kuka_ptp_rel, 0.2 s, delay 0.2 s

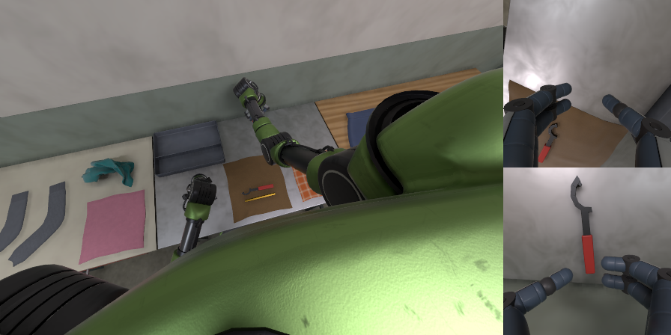R joints 2 33 59 -40 -90 -93, 660 -311 77, 0 0 -100, 0 100 0, 32, tips 0 -25 130, 12 24 130, -12 24 130. L joints -39 -20 128 -29 -80 -133, 341 80 101, 0 0 -100, 98 17 0, 40, tips 0 29 145, 12 -28 147, -12 -28 147. Torso joints 680. Base. Head -24 67. Camera 86 -24 861, 35 -16 -92, -40 -91 0

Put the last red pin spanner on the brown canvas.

R: PTP_REL {A1 -0.07, A2 0.68, A3 -5.35, A4 -0.20, A5 3.51, A6 3.08}
R: GRIP(31.9)
L: GRIP(39.6)
